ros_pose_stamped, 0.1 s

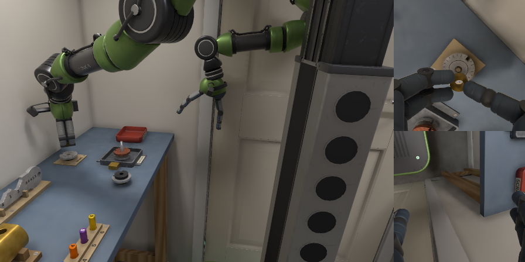R 202 -222 112, 34 0 -94, 94 0 34, 126, tips 0 -75 146, 12 74 147, -12 74 147. L 588 -40 55, -1 0 -100, 57 -82 0, 10, tips 0 13 128, 12 -14 131, -12 -14 131. Base. Camera 139 626 385, 8 -93 -36, -99 -10 4
right_pose: {position: {x: 0.2023, y: -0.2220, z: 0.1116}, orientation: {x: 0.695, y: 0.698, z: 0.124, w: 0.124}}
right_gripper: {position: 0.1261}
right_thumb: {thumb_x: 0.0000, thumb_y: -0.0749, thumb_z: 0.1456}
right_index: {index_x: 0.0115, index_y: 0.0737, index_z: 0.1467}
right_middle: {middle_x: -0.0115, middle_y: 0.0737, middle_z: 0.1467}
left_pose: {position: {x: 0.5875, y: -0.0399, z: 0.0546}, orientation: {x: 0.954, y: 0.300, z: -0.003, w: 0.000}}
left_gripper: {position: 0.0095}
left_thumb: {thumb_x: 0.0000, thumb_y: 0.0129, thumb_z: 0.1283}
left_index: {index_x: 0.0115, index_y: -0.0137, index_z: 0.1308}
left_middle: {middle_x: -0.0115, middle_y: -0.0137, middle_z: 0.1307}
base: {forward: 0.0000, left: 0.0000, turn_left: 0.000}

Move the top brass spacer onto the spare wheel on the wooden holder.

right_pose: {position: {x: 0.2020, y: -0.2219, z: 0.1117}, orientation: {x: 0.695, y: 0.698, z: 0.124, w: 0.124}}
right_index: {index_x: 0.0115, index_y: 0.0736, index_z: 0.1467}
right_middle: {middle_x: -0.0115, middle_y: 0.0736, middle_z: 0.1467}
left_pose: {position: {x: 0.5899, y: -0.0389, z: 0.0502}, orientation: {x: 0.954, y: 0.300, z: 0.000, w: 0.001}}
left_gripper: {position: 0.0000}
left_thumb: {thumb_x: 0.0000, thumb_y: 0.0064, thumb_z: 0.1242}
left_index: {index_x: 0.0115, index_y: -0.0085, index_z: 0.1280}
left_middle: {middle_x: -0.0115, middle_y: -0.0085, middle_z: 0.1279}
